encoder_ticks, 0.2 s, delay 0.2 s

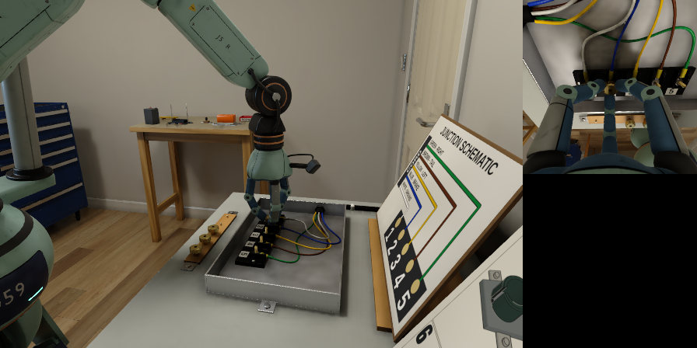R joints -30 40 92 -5 42 155, 462 278 39, 0 0 -100, -53 -85 0, 17, tips 0 -16 147, 14 9 147, -14 7 146. Torso joints 290. Base. Camera 622 -348 343, -26 91 -31, 96 26 -3
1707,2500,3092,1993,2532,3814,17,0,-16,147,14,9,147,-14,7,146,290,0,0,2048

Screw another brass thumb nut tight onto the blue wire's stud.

1707,2498,3095,1993,2529,3934,16,0,-18,147,15,9,147,-14,7,146,290,0,0,2048
